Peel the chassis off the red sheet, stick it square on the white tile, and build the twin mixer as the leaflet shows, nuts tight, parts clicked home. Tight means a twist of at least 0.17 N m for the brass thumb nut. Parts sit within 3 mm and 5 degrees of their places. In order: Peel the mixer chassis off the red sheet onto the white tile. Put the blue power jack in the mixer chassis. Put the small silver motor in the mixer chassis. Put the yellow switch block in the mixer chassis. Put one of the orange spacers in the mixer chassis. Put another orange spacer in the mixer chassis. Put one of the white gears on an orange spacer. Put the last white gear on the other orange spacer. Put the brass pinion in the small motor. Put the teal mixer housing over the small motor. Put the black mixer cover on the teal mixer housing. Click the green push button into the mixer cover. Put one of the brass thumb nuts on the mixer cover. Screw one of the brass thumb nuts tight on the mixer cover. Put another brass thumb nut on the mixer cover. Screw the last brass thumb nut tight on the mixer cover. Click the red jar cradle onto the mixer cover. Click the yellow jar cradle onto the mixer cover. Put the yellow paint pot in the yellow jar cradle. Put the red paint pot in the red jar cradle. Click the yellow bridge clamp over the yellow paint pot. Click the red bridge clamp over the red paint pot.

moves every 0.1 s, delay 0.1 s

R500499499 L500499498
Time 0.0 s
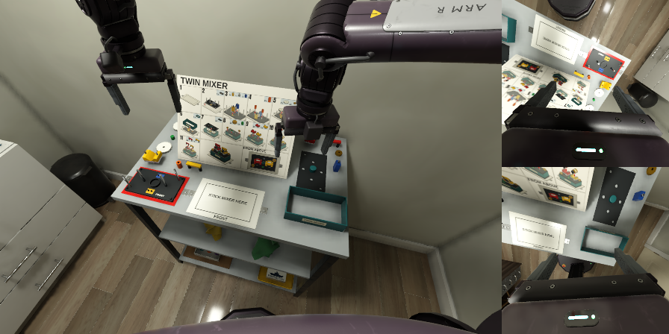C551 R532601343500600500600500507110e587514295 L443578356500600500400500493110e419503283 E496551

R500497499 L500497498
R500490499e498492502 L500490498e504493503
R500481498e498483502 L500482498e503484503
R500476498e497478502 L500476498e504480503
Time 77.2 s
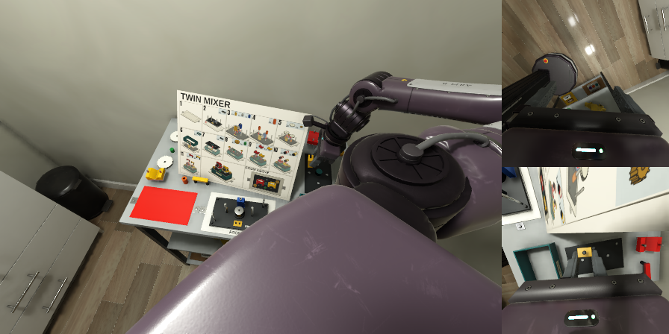C555 R551644353481598507521497598023e607543296 L396626228500600500428500570110e392544156 E454556

R487495472499482498500
R486495474498482498500
R482496478498482499500
R480498480498482499500
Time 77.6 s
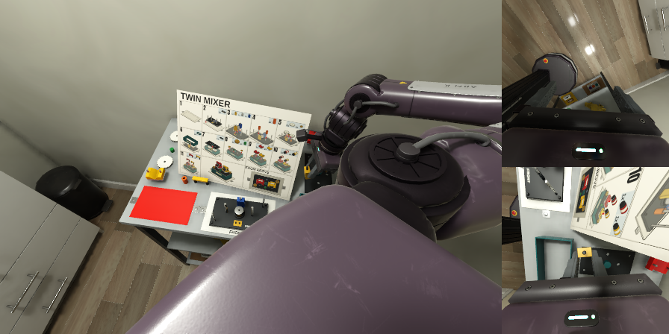C555 R546641341482598500493499600023e607542295 L396625228500600500428500570110e392544157 E454556

R478499482498482499500
R477500484497483500500e490507525
R476500486497483500500e489510527
R475500487497482501500
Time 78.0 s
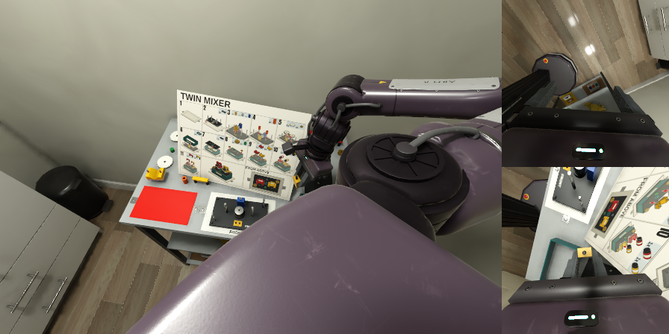C555 R536641333484598492466503594023e605543304 L396625228500600500428500570110e392544156 E454556

R475500487497482501500
R475500486497482501500
R474500486497483502500
R474499487497483502500
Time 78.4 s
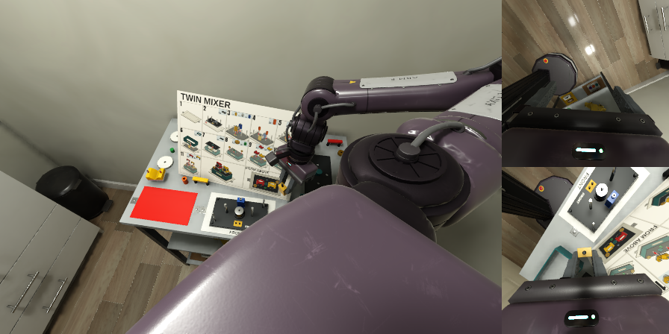C555 R524642327487598483441506581023e598546317 L396626227500600500428500570110e392544156 E454556

R474499487497482502500
R474499487497482503500
R474499487497483503500
R475499487496483503500
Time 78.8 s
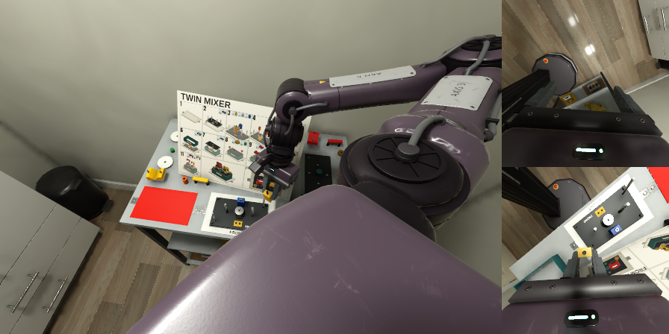C555 R513642322489596475421507561023e588550329 L396626227500600500428500570110e393544156 E454556

R475501487496483504500
R474504487496483504500
R474510487496483505500
R474516487496484505500
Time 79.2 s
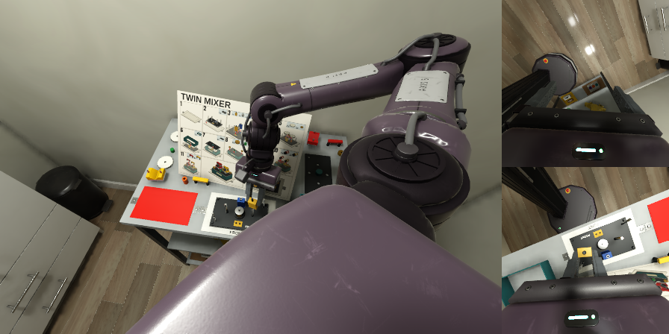C555 R501643317492594467408506538023e576553338 L396626227500600500428500570110e393544156 E454556

R479525488497486504500
R484530491498489504500
R491527495499494503500e481510506
R498519498500498501500e487504504
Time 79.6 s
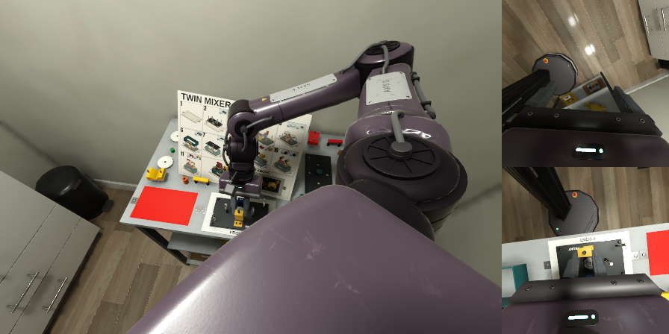C555 R491653312494592461401501517023e563559344 L396626227500600500428500570110e393544156 E454556

R500509499e493502502
R501503499500500500500
R501500500
hold
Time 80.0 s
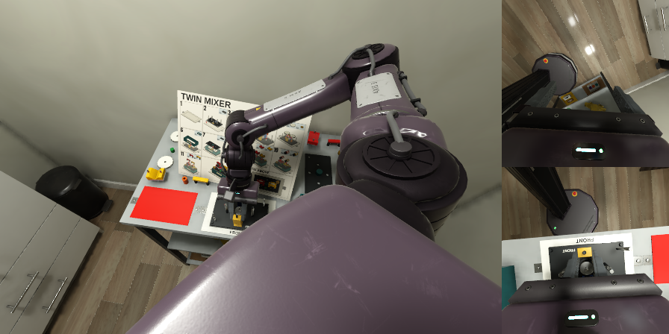C555 R490659311494592460401500515023e560561345 L396626227500600500428500570110e393544156 E454556

hold
hold
R501501499
R501503499
R501506499
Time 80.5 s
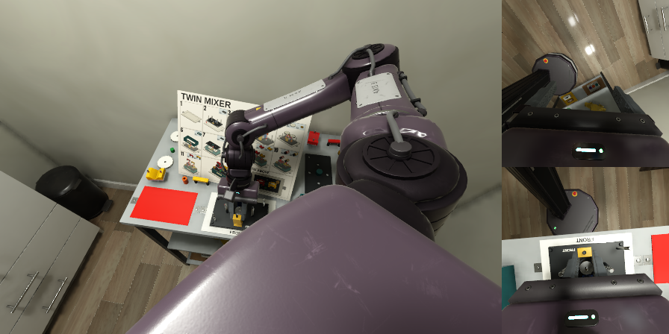C555 R490659311494592460401500515023e560561345 L396626227500600500428500570110e393544156 E454556

R501507500500500501500
R501504500
hold
hold
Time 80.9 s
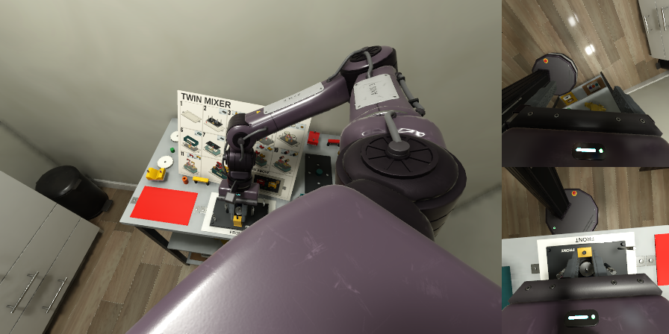C555 R490661311494591460401500515023e559562345 L396626227500600500428500570110e393544156 E454556

R501503499
R500506499
R500504499
R501501500
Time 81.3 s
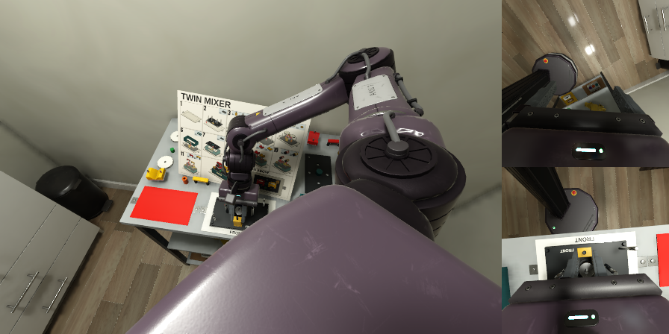C555 R490663311494591460401500515023e559562345 L396626227500600500428500570110e393545156 E454556

hold
hold
R501501500500500500511
hold
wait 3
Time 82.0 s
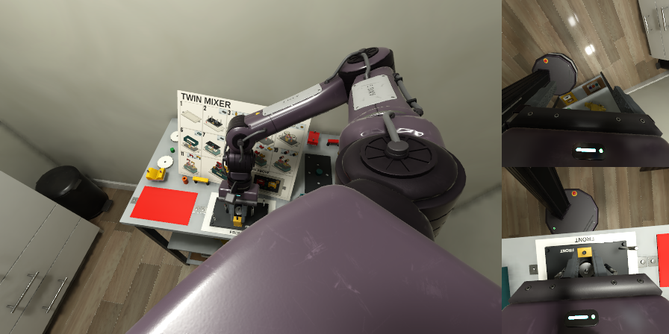C555 R490663312494591460401500515028e559562345 L396626227500600500428500570110e393544156 E454556

hold
R501499499
hold
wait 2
R501486500
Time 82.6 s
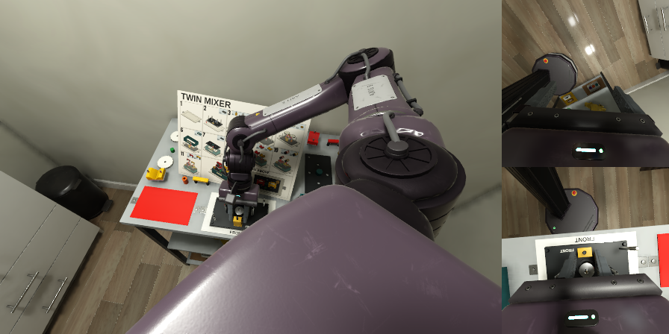C555 R490663311494591460401500515034e559562345 L396626227500600500428500570110e393544156 E454556

R501474500
R501471501501501499500
R501473503501503498500
R500475508501505498500
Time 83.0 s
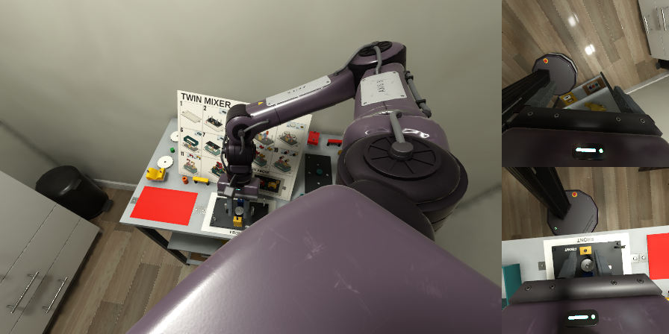C555 R490653312494592461401501516034e562559345 L396626227500600500428500570110e393544156 E454556

R500477513501508496500
R500476518502511494500
R500476522503513493500
R500476525504515493500
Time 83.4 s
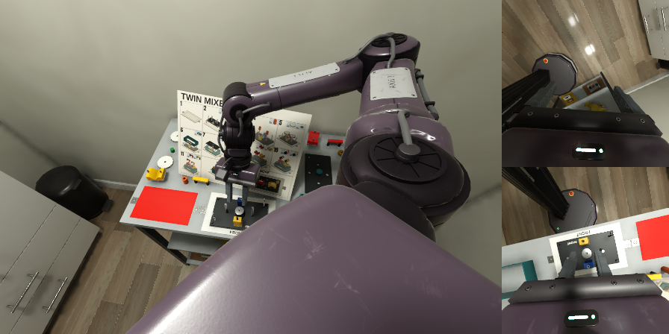C555 R490642319495593464405507530034e564556344 L396626227500600500428500570110e393544156 E454556

R500476527504516493500
R501477527504516493500e496486503
R501478527504516493500e494482504
R500477527504517493500e493483503
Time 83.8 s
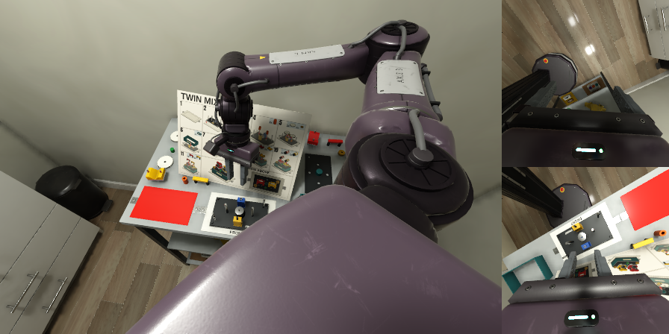C555 R490632331497596471416514553034e564551345 L396626227500600500428500570110e393544156 E454556

R500478527504517494500e491484501
R500478527505516494500e492480502
R500477527505516494500e490474501
R501477527505517495500e489474500
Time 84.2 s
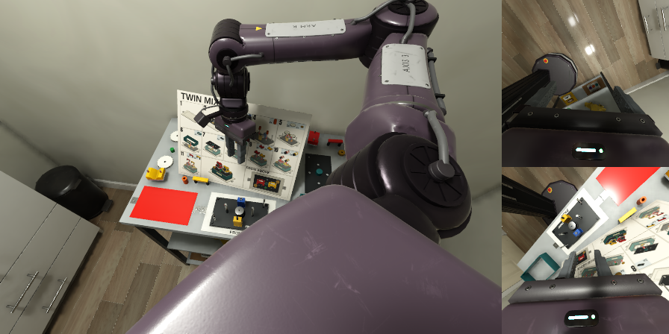C555 R490622343500597477434517573034e562543345 L396625227500600500428500570110e393544156 E454556

R501477528505517495500e490474499
R501477528505517495500e489473498
R501477528505517496500e489476497
R501477528506517497500e490479497
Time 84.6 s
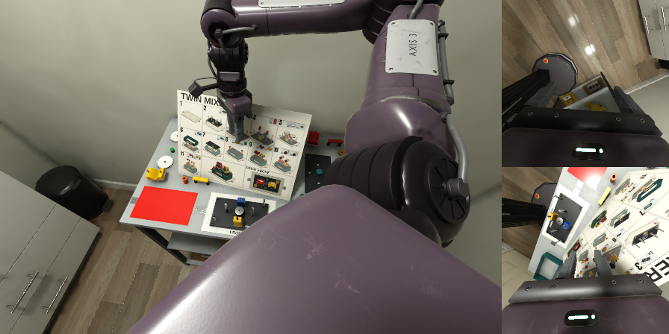C555 R490612356502599484458515589034e558532344 L396626227500600500428500570110e393544156 E454556

R503478528506517498500e492480496
R504480529505518499500e493483496
R505482529505518500500e494487497
R506486529505517500500e495492498
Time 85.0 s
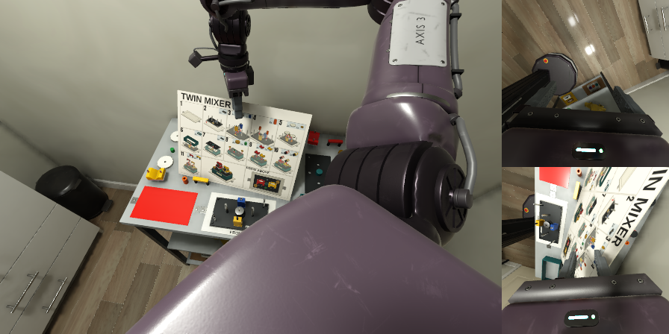C555 R491603369501600491484509598034e556523342 L396626227500600500428500570110e393544156 E454556

R507490530505516500500
R508495530505516501500
R508500530504516501500
R508505527503515501500
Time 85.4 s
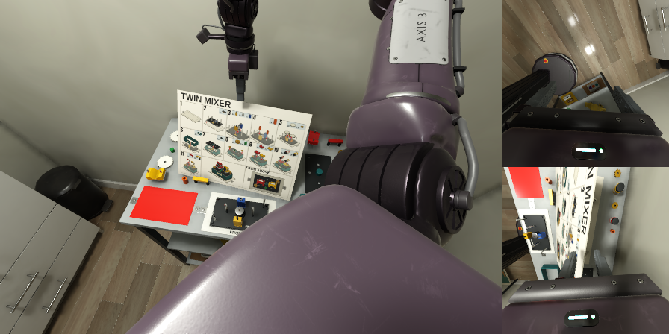C555 R494599383499600498509502600034e555521342 L396625227500600500428500570110e393544156 E454556

R506508522503514501500
R505513518503513501500
R504517516502513501500
R504525515502514501500
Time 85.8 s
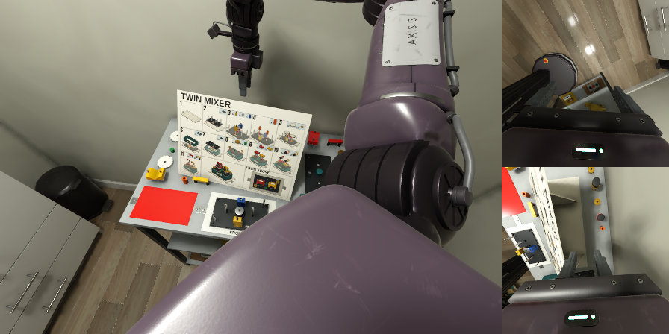C555 R497604393498600502530499595034e554524343 L396625227500600500428500570110e393544156 E454556

R504532515503516501500
R504537514503518502500
R503538514503518503500e497524507
R503539513502518503500e496527507
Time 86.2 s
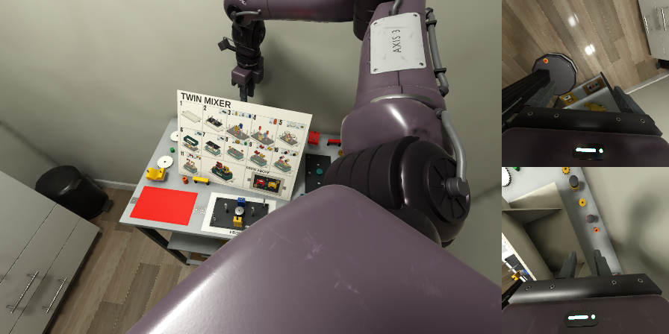C555 R498619400497600506554497584034e553530345 L396625227500600500428500570110e393544156 E454556

R503539512502518503500e493525506
R503539512503518503500
R503538511503518503500
R503537510503518503500
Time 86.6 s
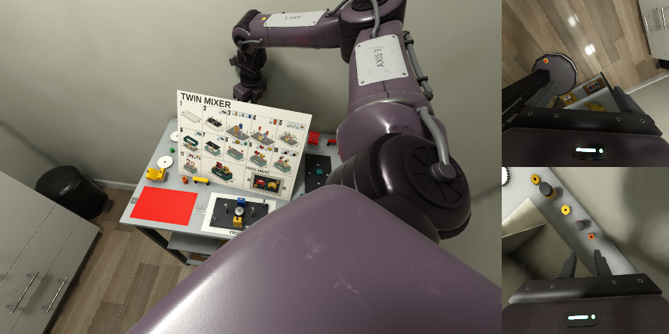C555 R499637406495599511575497566034e551541348 L396626227500600500428500570110e393544155 E454556

R502536510504517504500
R501534510504516504500
R501531509503514504500
R501524507503510503500
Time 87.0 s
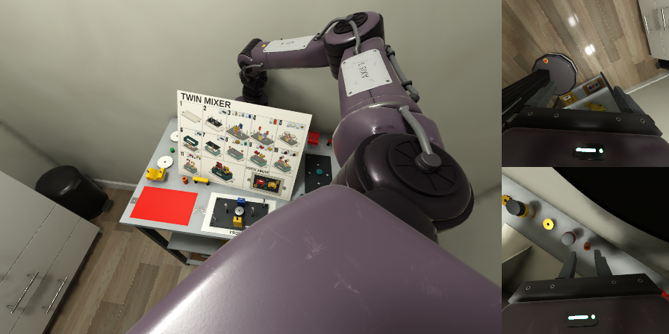C555 R500654411494598517590498544034e548549349 L396626227500600500428500570110e393544155 E454556

R502516505502507502500
R501507502
R500501500
hold
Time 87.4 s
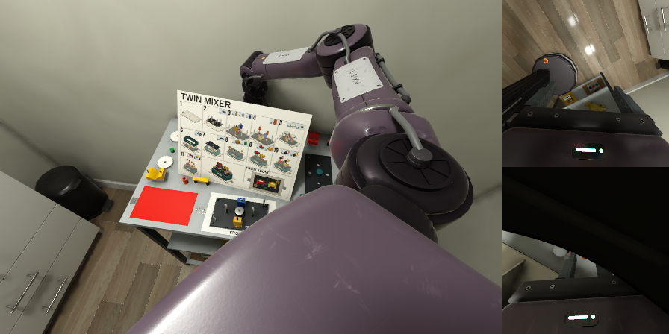C555 R500660413493598519593500536034e546554349 L396626227500600500428500570110e393544155 E454556

hold
hold
hold
R501498498
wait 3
R501506497e495502500
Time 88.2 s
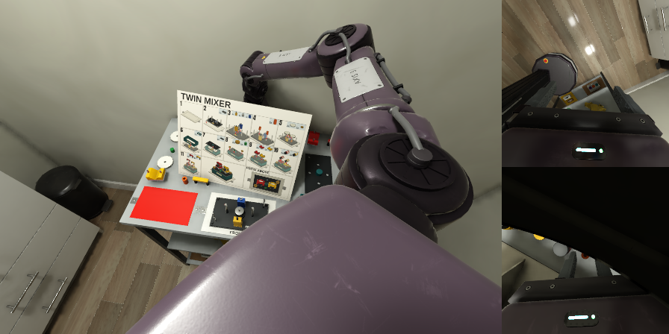C555 R500660413493598519593500536034e547554349 L396626227500600500428500570110e393544156 E454556

R501513496e493504500
R501515497e492507500 Le498498503
R501513498e491508500
R500511498
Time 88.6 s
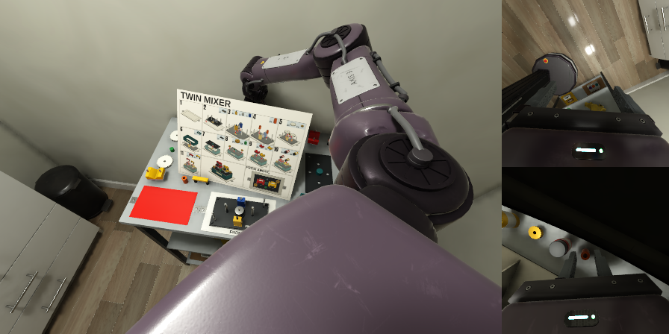C555 R501664412493598519593500536034e545555349 L397625227500600499428500570110e393544156 E454556

R501508498
R501503499
hold
hold
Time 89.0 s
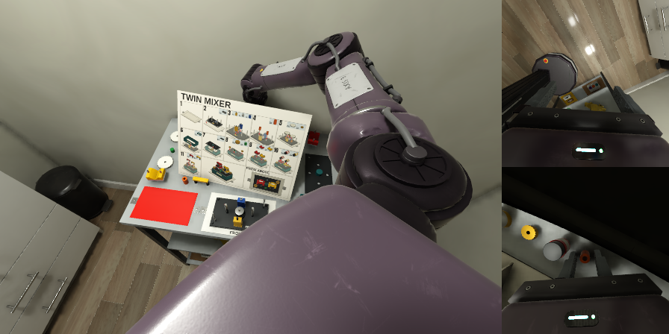C555 R501669412493598519593500536034e544558349 L396626227500600500428500570110e393544156 E454556

R500499499501500500466
hold
hold
hold
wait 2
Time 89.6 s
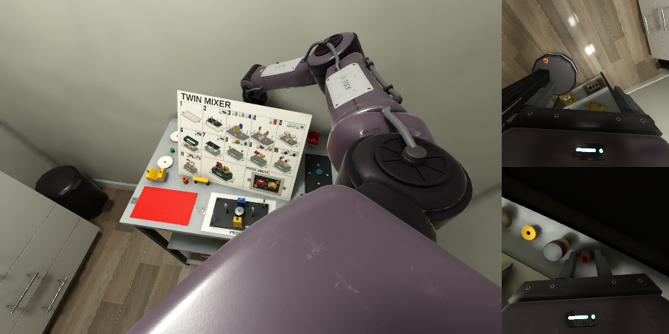C555 R501669412493598520593500536034e544558349 L396626227500600500428500570110e393544156 E454556

hold
hold
hold
hold
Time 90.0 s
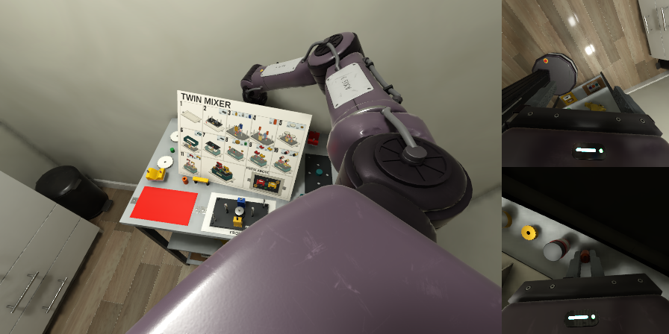C555 R501669412493598520593500536016e544558349 L396626227500600500428500570110e393544156 E454556

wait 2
R501485498
R501471497499499500500
R500462495498496500500
R499460491498492499500
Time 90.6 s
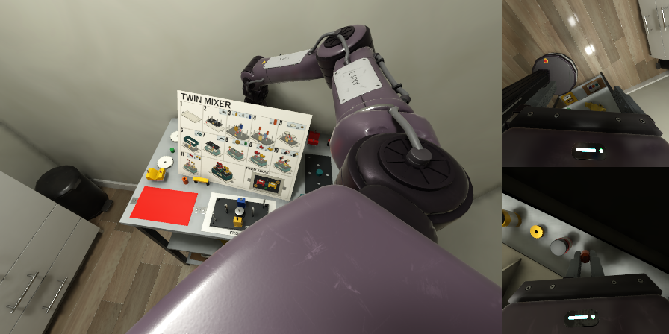C556 R501661412492598519593500538016e547555349 L396626227500600500428500570110e393544155 E454556

R499459490497489498500
R498460490496486498500e502480499
R497459489497486498500
R496456488498487497500
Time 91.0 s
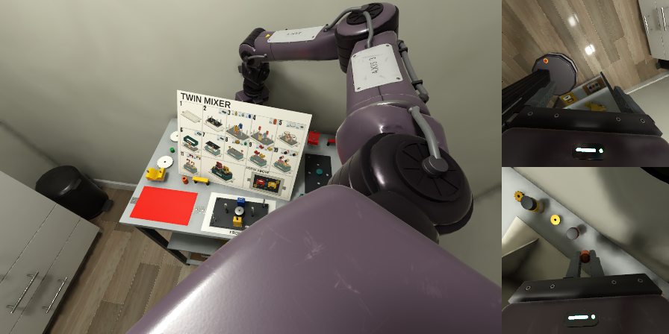C555 R500643408491599513584500554016e552546348 L396626227500600500428500570110e393544156 E454556

R496452484498488496500
R494450481499489496500
R493450479500489495500
R492451478500489495500e496479497
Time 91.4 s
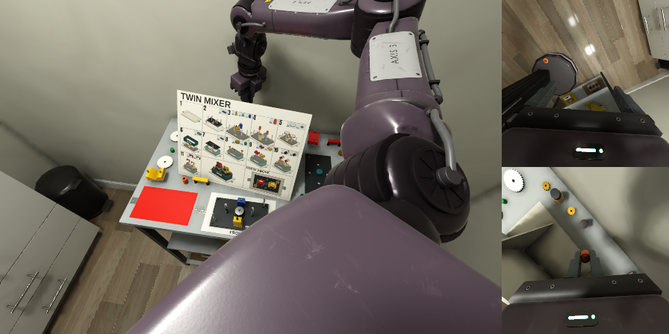C555 R497619400495599511571496570016e556536346 L396625227500600500428500570110e393544156 E454556

R491455477499490496500e495476496
R492461476499491496500e495476495
R493470478500493497500e494480496
R494479480500494498500e495483496
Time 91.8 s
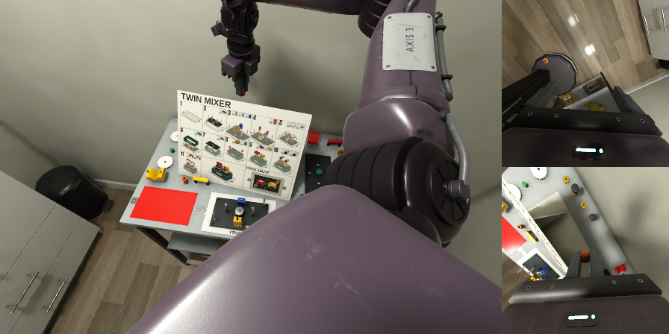C555 R494603392499599510561493579016e555529344 L396626227500600500428500570110e393544156 E454556

R495488479499495498500e496485496
R495494478499495499500e497489497
R494499476499494499500e499495498
R494505473499494499500
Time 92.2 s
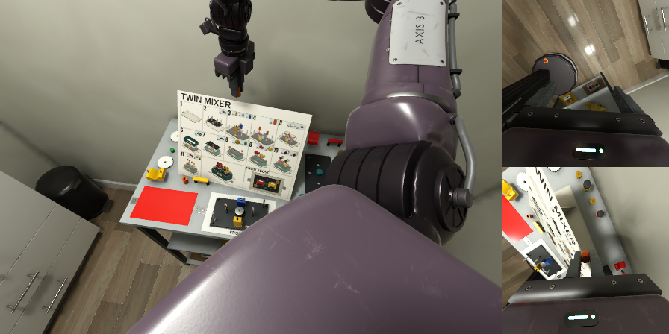C555 R491599383501600509554492584016e555523342 L396626227500600500428500570110e393544156 E454556

R493512467499494500500
R492519461499493501500
R493524457499492502500
R494528455499491504500e507510501
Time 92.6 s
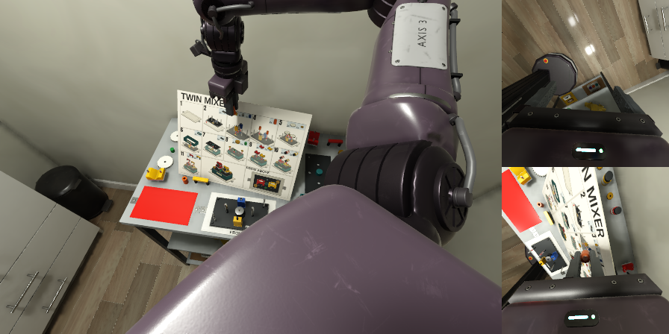C555 R487605367500600508545493589016e557524343 L396626227500600500428500570110e393544156 E454556

R495530454499491505500e508510501
R495530454499491505500
R495530455499491505500
R496530455499492506500e502518503
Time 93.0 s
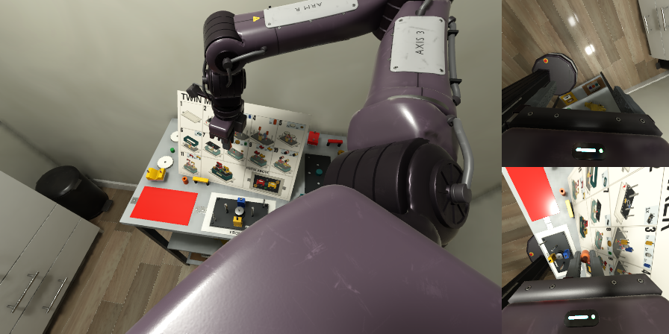C555 R484619348492599507533496594016e560530343 L396626227500600500428500570110e393544156 E454556

R496531455499492506500e501525505
R496531457499492506500e496526505
R497530462500492505500e493521505
R497528468500494504500
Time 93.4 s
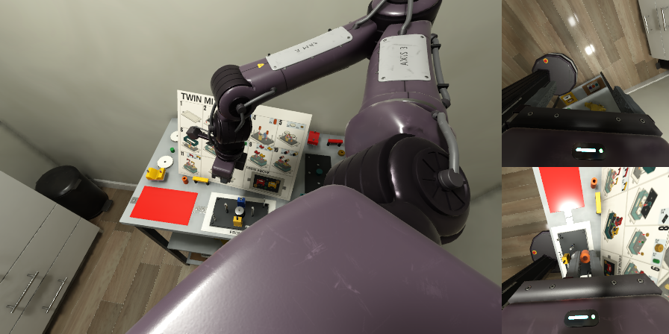C555 R482633329483598504521499598016e560538345 L396625227500600500428500570110e393544156 E454556

R498525477500496503500
R499523485500497502500
R500520492e497515501
R501517497500499501500e499514501
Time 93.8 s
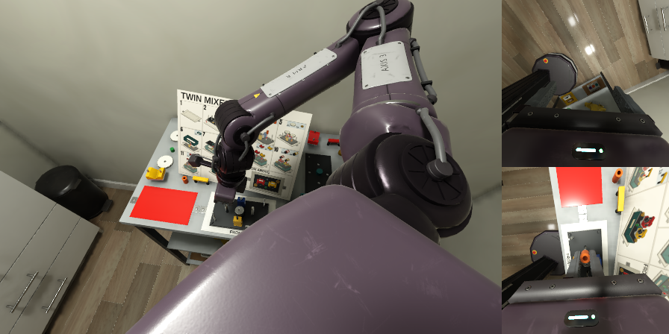C555 R481644320480598504515500599016e556544347 L396625227500600500428500570110e393544156 E454556

R502510499
hold
hold
hold
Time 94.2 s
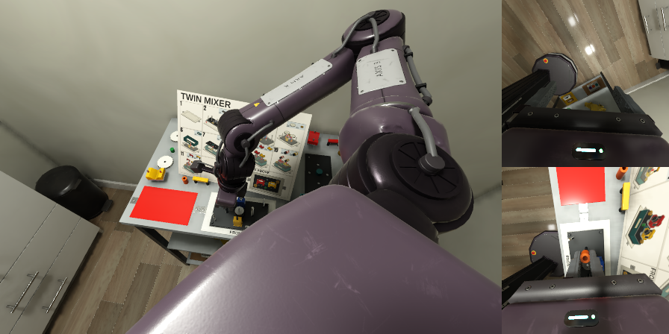C555 R481648319479598504515500599016e556548347 L396626227500600500428500570110e393544156 E454556

R501502500
R501505500
R501507500
R501506500
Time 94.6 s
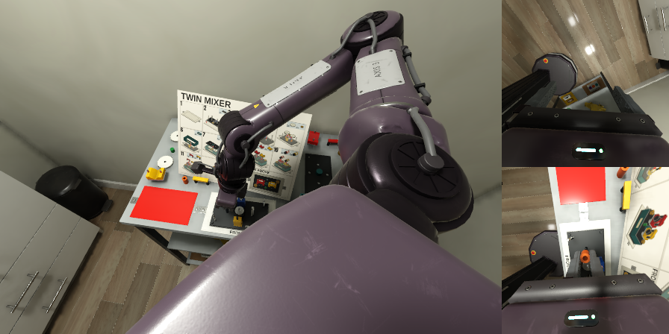C555 R481649319479598503515500599016e555549347 L396626227500600500428500570110e393544156 E454556

R501504499
hold
hold
hold
R501508499
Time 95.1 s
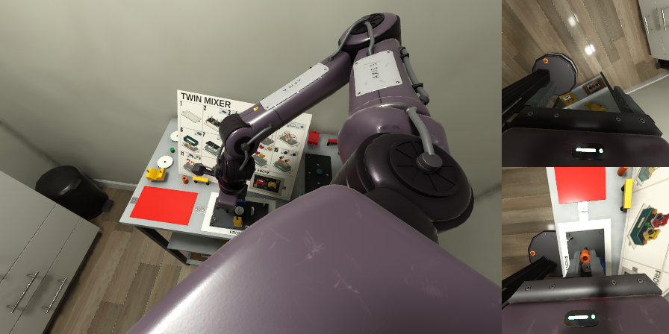C555 R481651319479598504515500599016e555549347 L396626227500600500428500570110e393544156 E454556

R501516499
R500521499
R501522499
R501519499e497514499
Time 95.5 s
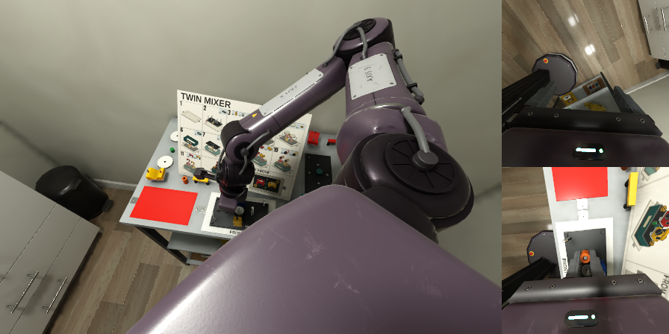C555 R481657320479598504515500599016e553552348 L396626227500600500428500570110e393544156 E454556

R501516499
R501512499
R501508499
R501504499
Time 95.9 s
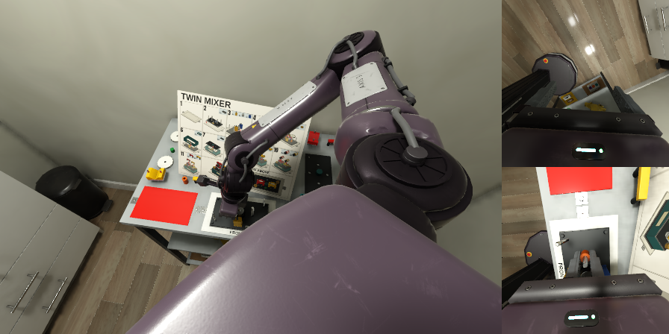C555 R481665319479598504515500599016e552557348 L396626227500600500428500570110e393544156 E454556

hold
hold
R501501499500500500511
hold
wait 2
